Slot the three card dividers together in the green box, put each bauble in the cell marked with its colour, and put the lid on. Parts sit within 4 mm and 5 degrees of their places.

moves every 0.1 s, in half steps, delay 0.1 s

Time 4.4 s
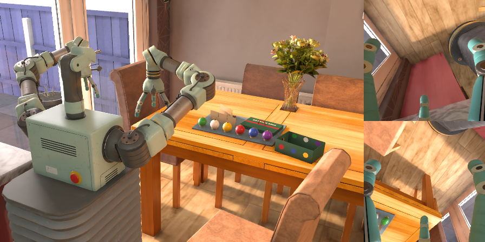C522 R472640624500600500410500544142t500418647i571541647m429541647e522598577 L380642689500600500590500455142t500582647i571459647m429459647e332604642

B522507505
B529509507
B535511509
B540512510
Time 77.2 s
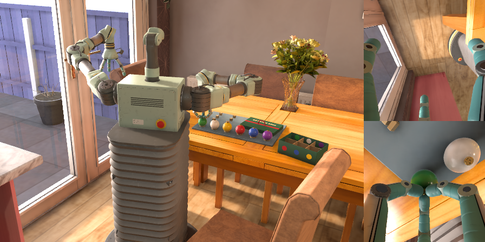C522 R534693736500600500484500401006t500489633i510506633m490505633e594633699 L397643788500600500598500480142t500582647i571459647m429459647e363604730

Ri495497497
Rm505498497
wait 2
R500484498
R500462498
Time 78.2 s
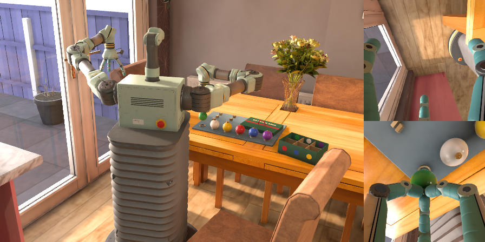C522 R535679735500600500484500401005t500489632i509505633m491505633e595624698 L397643788500600500598500480142t500582647i571459647m429459647e363604730

R588424448502496500500m503498498
R610456435502494500500
R622482429502494500500
R626494424502494500500
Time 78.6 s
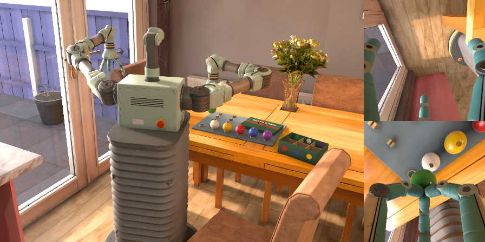C522 R551670726500600501486501401005t500489632i509505633m491505633e605619681 L397643788500600500598500480142t500582647i571459647m429459647e363604730

R628498424502494500500
R626498424502492500500
R626498426
R626498426502494500500
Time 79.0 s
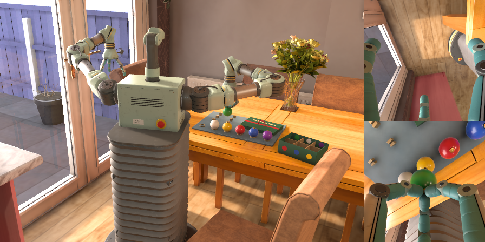C522 R571670715500600503490503401005t500489632i509505633m491505633e613623657 L397643788500600500598500480142t500582647i571459647m429459647e363604730

R626498426502494500500
R628498426502492500500
R626498424m503497498
R626498424502494498500t500503498i497498497m503497497
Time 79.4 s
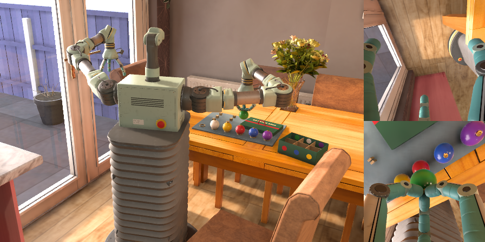C522 R592670703499600504494504400005t500489633i509505633m491505633e615628636 L397643788500600500598500480142t500582647i571459647m429459647e363604730

R626498424502494498500i496497497
R626498426502492498500t500504498m504497497
R626498426502492498500
R626498424502492498500
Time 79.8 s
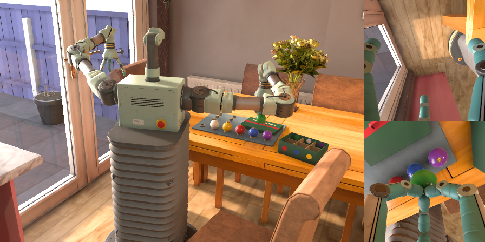C522 R613670692499600505497505400005t500489633i509505633m491505633e613634622 L397643788500600500598500480142t500582647i571459647m429459647e363604730

R626496424502492498500e486514452
R626498424e488514460
R624508426502494500500
R619518430502494500500
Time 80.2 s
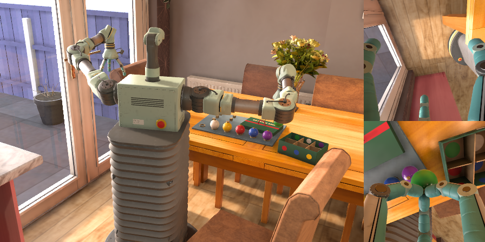C522 R633670680499600506500506400005t500489633i509505633m491505633e611636614 L397643788500600500598500480142t500582647i571459647m429459647e363603730

R598526440502494498500
R574528453502494498500
R543520471
hold
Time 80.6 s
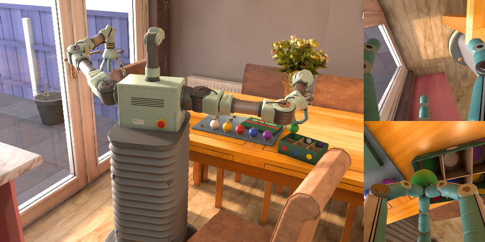C522 R647675672499600507504507400005t500489633i509505633m491505633e610636611 L397643788500600500598500480142t500582647i571459647m429459647e363604730

hold
hold
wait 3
R496494499
hold
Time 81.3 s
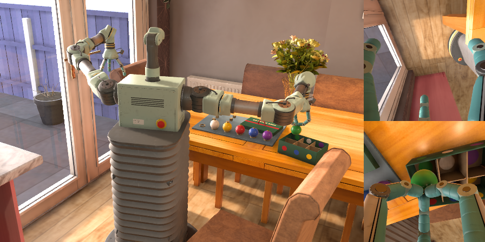C522 R648676671500600507504507400005t500489633i509505633m491505633e610636611 L397643788500600500598500480142t500582647i571459647m429459647e363604730

hold
hold
R496514499
R494534499
R496556499500502500500e497522496
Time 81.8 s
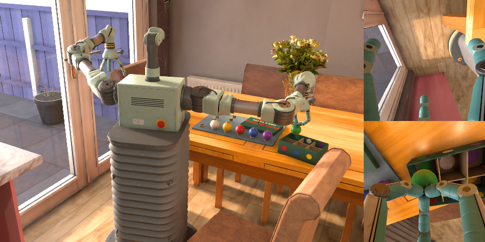C522 R648677671500600507504507400005t500489633i509505633m491505633e610637611 L397643788500600500598500480142t500582647i571459647m429459647e363603730

R498568498
R498568498
R498562498
R498548498
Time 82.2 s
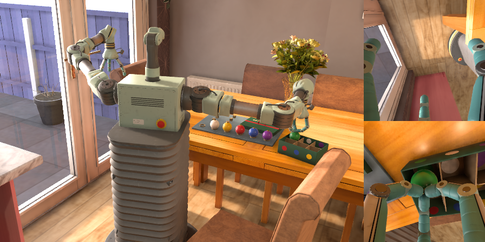C522 R647687671500600507503507400005t500489633i509505633m491505633e609640609 L397643788500600500598500480142t500582647i571459647m429459647e363603730

R498534498i498498499m502497498
R498518498t500501499i499499499m501499499
Rt500499500i501500500m499500500
R498500498t500497500i502501500m498501500
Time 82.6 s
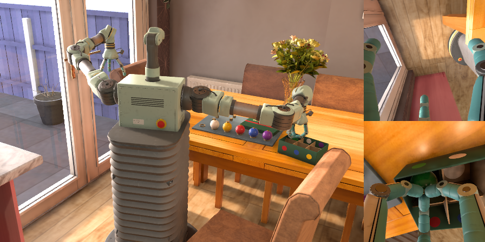C522 R647693671499600507503507400005t500489633i509505633m491505633e609641609 L397643788500600500598500480142t500582647i571459647m429459647e363603730

Rt500496500i503502500m497502500
Rt500497500i503502500m497502500
Rm498502500
hold
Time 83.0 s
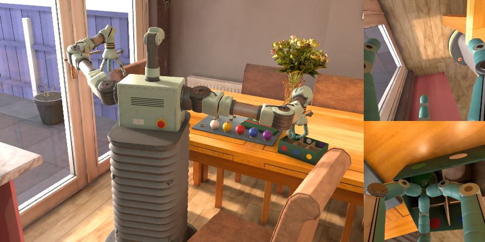C522 R647694671500600507503507400011t500485633i511506633m488506633e609641609 L397643788500600500598500480142t500582647i571459647m429459647e363603730

hold
hold
hold
hold
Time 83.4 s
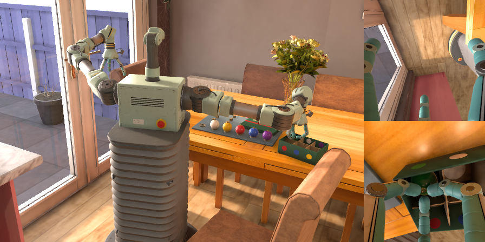C522 R647694671500600507503507400013t500485633i512507633m488507633e609641609 L397643788500600500598500480142t500582647i571459647m429459647e363603730

hold
hold
hold
hold
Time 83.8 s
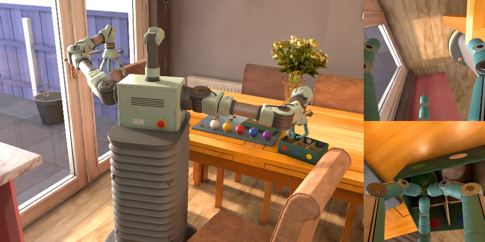C522 R647694671500600507503507400013t500485633i512507633m488507633e609641609 L397643788500600500598500480142t500582647i571459647m429459647e363603730

hold
hold
hold
R498472498
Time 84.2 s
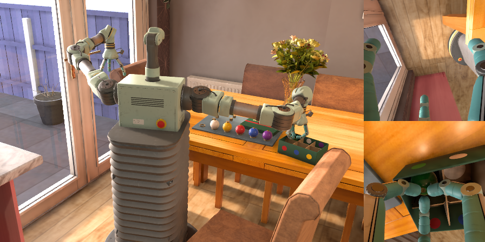C522 R647694671500600507503507400013t500485633i512507633m488507633e609641609 L397643788500600500598500480142t500582647i571459647m429459647e363603730

R496446501t500498500i503502500m498501500
R482416510
R459404520500498500500t500498500m498501500e507482517
R428420539498496500500
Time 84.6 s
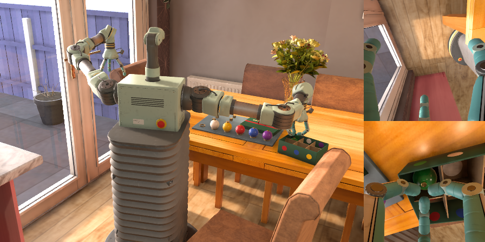C522 R646685672500600507503507400016t500484633i514508633m486508633e609639610 L397643788500600500598500480142t500582647i571459647m429459647e363603730

R403448554498494498500
R386476563498494498500
R377490567498494500500
R375496568496494501500
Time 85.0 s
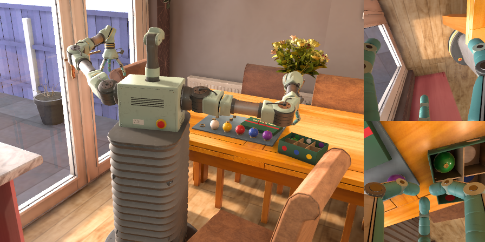C522 R631677681501600506506506400018t500483633i515509633m486508633e610637613 L397643788500600500598500480142t500582647i571459647m429459647e363604730

R373496568
R375498568498496500500
R375498568498496500500
R375498568498494500500
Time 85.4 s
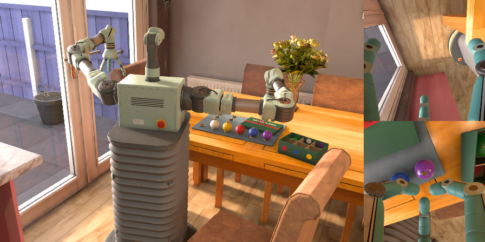C522 R611677692501600504509504400018t500483633i515509633m486508633e613634623 L397643788500600500598500480142t500582647i571459647m429459647e363604730

R375498568498494502500
R375498568498494502500e507460605
R375496568498494502500e502452614
R375496568498494500500e496452625
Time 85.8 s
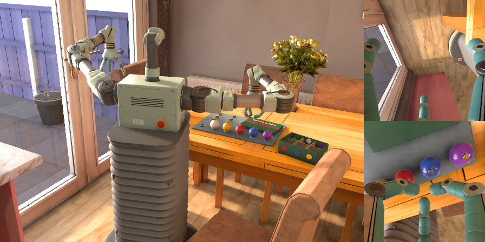C522 R591677704500600503512503401018t500483633i515509633m486508633e615628639 L397643788500600500598500480142t500582647i571459647m429459647e363603730

R375496568498496500500e488456633
R375498568498496500500
R375502568498496500500
R378514565498494500500
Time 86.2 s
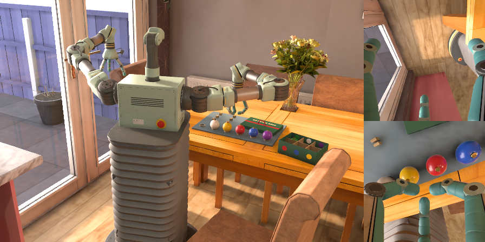C522 R572677715501600501515501401018t500483633i515509633m486508633e612621660 L397643788500600500598500480142t500582647i571459647m429459647e363604730

R386528561498494502500
R406538549
R430538536500496502500
R457526521
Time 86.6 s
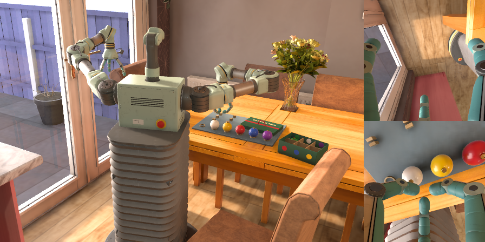C522 R554682725500600500518500402018t500483633i515509633m486508633e606621679 L397643788500600500598500480142t500582647i571459647m429459647e363604730

hold
R494504501500500500500
hold
hold
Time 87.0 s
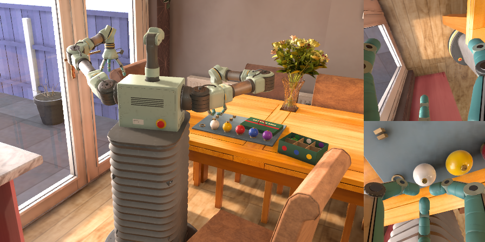C522 R550685727500600500519500402018t500483633i515509633m486508633e605622682 L397643788500600500598500480142t500582647i571459647m429459647e363604730

R500498498
R500504498
R500518500
R502530500
R502538500
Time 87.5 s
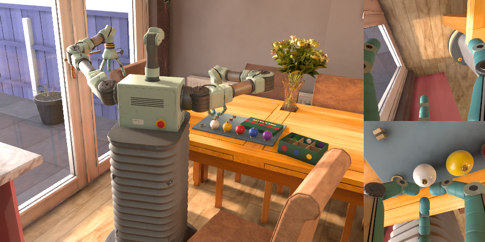C522 R550686727500600500519500402018t500483633i515509633m486508633e605624682 L397643788500600500598500480142t500582647i571459647m429459647e363604730

R502536498
R502530498
R500522498
hold
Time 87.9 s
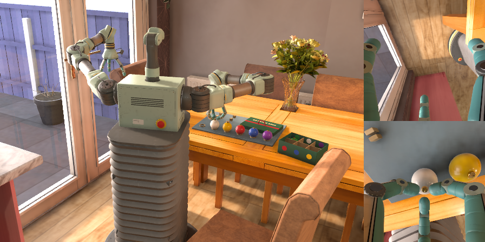C522 R551692727500600500519500402018t500483633i515509633m486508633e605627683 L397643788500600500598500480142t500582647i571459647m429459647e363604730

hold
hold
Rt500506500i496498500m504497500
hold
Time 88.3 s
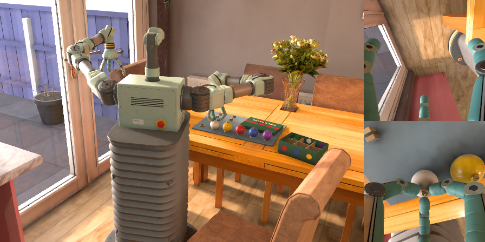C522 R550693727500600500519500402018t500483633i515509633m486508633e605627683 L397643788500600500598500480142t500582647i571459647m429459647e363604730

Ri496497500m505497500
Rt500505500i495497500m505498500
Rt500505500m505498500
Rt500505500i497499500m505498500
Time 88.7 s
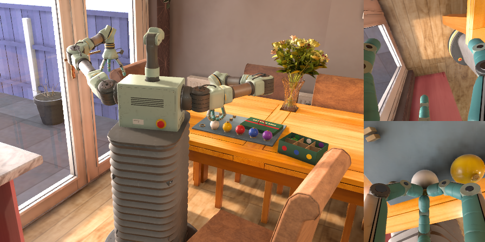C522 R550693727500600500519500402007t500490633i511506633m490505633e605627683 L397643788500600500598500480142t500582647i571459647m429459647e363604730

Rt500501498i497499497m503498497
Rt500502497i494497495m505497495
hold
Ri495497497
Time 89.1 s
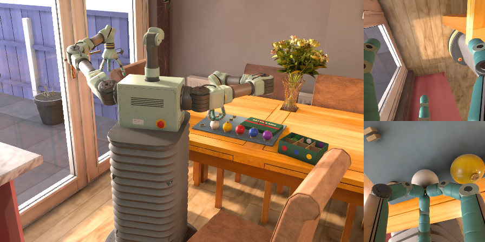C522 R550693727500600500519500402005t500490632i510506633m491505633e605627683 L397643788500600500598500480142t500582647i571459647m429459647e363604730

hold
hold
R502484498
R502462498
R502426498
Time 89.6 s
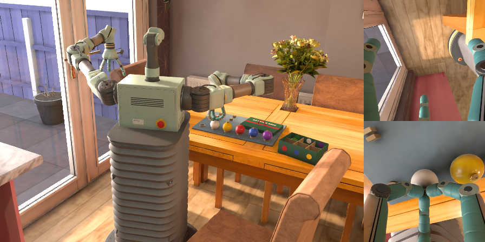C522 R551691727500600500518500402005t500490632i510505633m491505632e605626683 L397643788500600500598500480142t500582647i571459647m429459647e363604730

R505398493i496498498m504498498
R525388481t500502499i497499498m503499498
R551394468
R582422449500498500500
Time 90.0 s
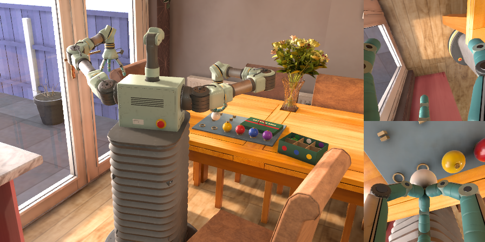C522 R554675725500600500518500402005t500490632i510506633m491505633e606618678 L397643788500600500598500480142t500582647i571459647m429459647e363604730

R601454435
R616480426500496500500
R619492423500496500500
R621496423500496500500
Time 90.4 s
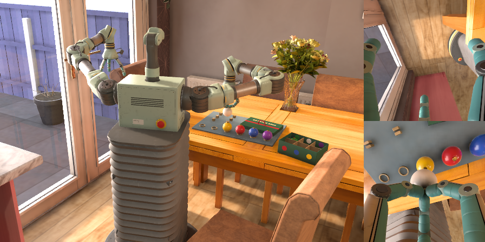C522 R571670714500600500520500402005t500490632i510506633m491505633e612619658 L397643788500600500598500480142t500582647i571459647m429459647e363604730

R622498425500496500500
R622498425498496500500
R619498423498496498500i496498497m503498497
R619498423500496498500t500502498m504497497
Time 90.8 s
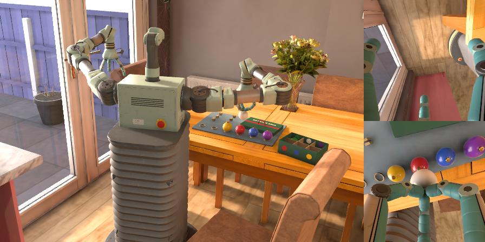C522 R591670703499600500522500402005t500490632i510506633m491505632e615627638 L397643788500600500598500480142t500582647i571459647m429459647e363604730

R619498423500496498500
R621498423500496498500
R621498423500496498500
R619498423500496498500
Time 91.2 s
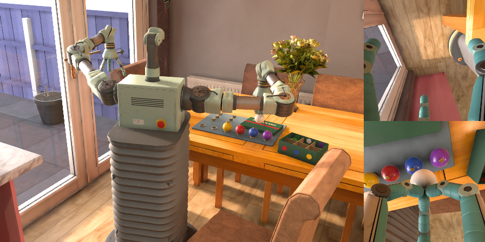C522 R611670691500600500524500403005t500490632i510505632m491505632e613634624 L397643788500600500598500480142t500582647i571459647m429459647e363604730

R619498423500494498500
R619498423e489498455 Le505500505
R621496423498496498500e490484461
R621496423498496498500e492472469 Le503498504
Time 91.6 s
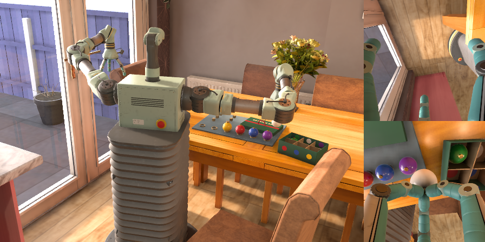C522 R630670679500600500526500403005t500490632i510505632m491505632e611635615 L397643788500600500598500480142t500582647i571459647m429459647e363604730

R619498423500496498500e493468477 Le505498503
R618508426500494498500e493472485
R612518429e500480498
R594524441e501488504
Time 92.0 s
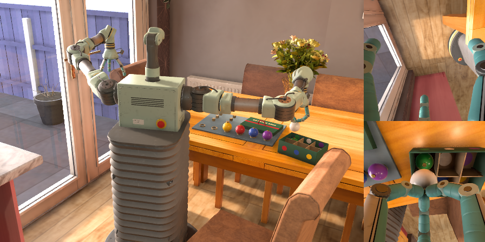C522 R650671667499600500529500404005t500490632i510505632m491505632e610631612 L397643788500600500598500480142t500582647i571459647m429459647e363603730

R570526453500498498500
R541518471
Rt500502499m503498498
Ri498498498m503499498
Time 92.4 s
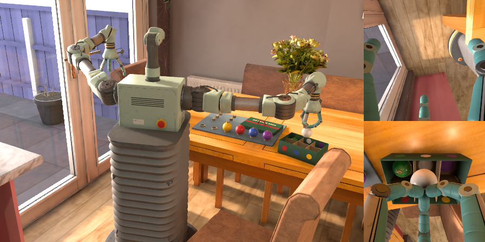C522 R659675661500600500529500404005t500490632i510505632m491505632e610630612 L398643788500600500598500480142t500582647i571459647m429459647e363603730

hold
R500496498
Ri497498498
hold
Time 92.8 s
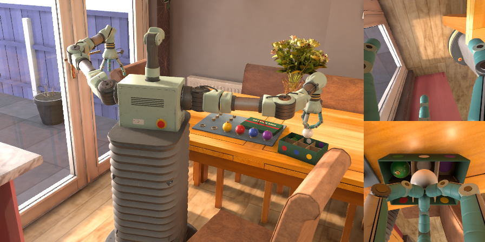C522 R659675661500600499529500404005t500490632i510505632m491505632e610630613 L397643788500600500598500480142t500582647i571459647m429459647e363603730

R498506498
R496524499502500500500
R495546497m503498498
R495564497i496498497
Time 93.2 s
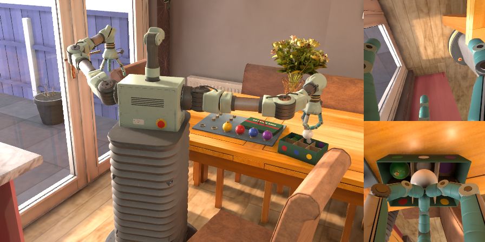C522 R659679661500600500530500404005t500490632i510505632m491505632e610631612 L397643788500600500598500480142t500582647i571459647m429459647e363603730

R497572496
R498568498
R498556498
R498542498
